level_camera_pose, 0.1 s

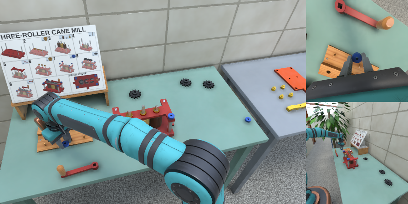R -340 795 518, 0 100 0, -56 0 -83, 28. Camera 869, 3 72 69, 100 -4 0
R415699379500600500444500417028

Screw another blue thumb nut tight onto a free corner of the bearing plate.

R422692385500600500485500401000
